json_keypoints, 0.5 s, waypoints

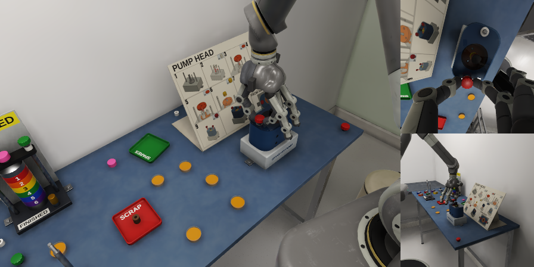R 526 -33 174, -3 -2 -100, -84 -54 3, 21, tips 0 -24 175, 30 94 176, 0 21 177, -30 96 176. Base. Camera -13 329 703, 70 -23 -68, -37 -92 -7
{"arm": {"points": [529.5, -31.0, 293.9, 543.5, -21.6, 173.3, 508.8, -44.0, 174.7], "thumb": [0.0, -23.7, 175.1], "index": [30.3, 94.2, 176.5], "middle": [0.0, 20.8, 177.1], "ring": [-30.3, 96.0, 175.8]}, "base": [0.0, 0.0, 0.000]}

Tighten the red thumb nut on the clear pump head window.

{"arm": {"points": [529.7, -31.0, 294.7, 546.9, -20.2, 174.0, 505.3, -45.0, 175.6], "thumb": [0.0, -27.6, 175.3], "index": [30.3, 94.3, 176.4], "middle": [0.0, 23.6, 177.4], "ring": [-30.3, 97.1, 175.8]}, "base": [-0.2, 0.0, 0.000]}
